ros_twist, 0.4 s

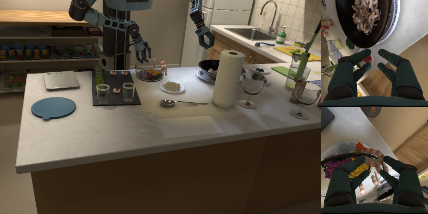R 339 -107 1002, 12 45 -88, -40 84 38, 36, tips 19 -26 131, 19 26 131, -19 20 130, -19 -20 130. L 511 308 1073, 57 12 -81, -80 -13 -58, 15, tips 19 16 131, 19 -15 131, -19 -16 131, -19 15 131. Base. Camera 1549 -1264 1570, -59 65 -47, 71 70 9

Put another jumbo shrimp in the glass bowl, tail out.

right_twist: {linear: {x: 0.000, y: 0.000, z: 0.000}, angular: {x: 0.00, y: 0.00, z: 0.00}}
right_gripper: {position: 0.041}
right_thumb: {thumb_x: 0.000, thumb_y: -0.019, thumb_z: 0.002}
right_index: {index_x: 0.000, index_y: 0.026, index_z: 0.005}
right_middle: {middle_x: 0.000, middle_y: 0.010, middle_z: 0.000}
right_ring: {ring_x: 0.000, ring_y: -0.009, ring_z: 0.000}
left_twist: {linear: {x: 0.000, y: 0.000, z: 0.000}, angular: {x: 0.00, y: 0.00, z: 0.00}}
left_gripper: {position: 0.015}
left_thumb: {thumb_x: 0.000, thumb_y: 0.000, thumb_z: 0.000}
left_index: {index_x: 0.000, index_y: 0.000, index_z: 0.000}
left_middle: {middle_x: 0.000, middle_y: 0.000, middle_z: 0.000}
left_ring: {ring_x: 0.000, ring_y: 0.000, ring_z: 0.000}
cmd_vel: {linear: {x: 0.000, y: 0.000}, angular: {z: 0.000}}
